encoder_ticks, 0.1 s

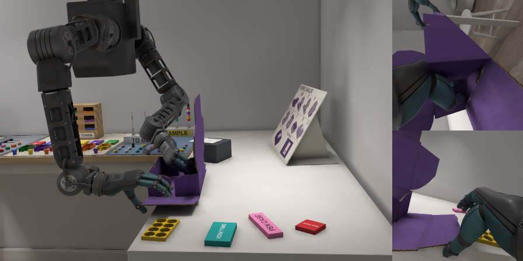R joints -15 86 -68 85 84 73 22, 288 -570 43, 67 26 -70, 75 -22 63, 91, tips 14 -7 124, 21 99 126, 4 99 125, -12 99 121. L joints 32 -1 -100 87 -25 -61 13, 330 -218 21, 77 11 -63, -10 99 5, 0, tips 16 -35 122, 21 -48 125, 5 -45 123, -11 -43 119. Torso joints 514. Base. Camera 566 -1689 422, -14 98 -17, 99 13 -5
1875,3032,1276,3015,3000,2876,2302,91,14,-7,124,21,99,126,4,99,125,-12,99,121,2409,2033,913,3033,1762,1354,2193,0,16,-35,122,21,-48,125,5,-45,123,-11,-43,119,514,0,0,2048

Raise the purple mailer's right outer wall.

1860,3123,1267,3135,3064,2910,2293,89,15,-5,125,21,99,126,4,99,125,-12,98,122,2404,2034,903,3019,1746,1362,2206,0,19,-62,110,19,-29,114,5,-40,120,-12,-43,119,513,0,0,2048
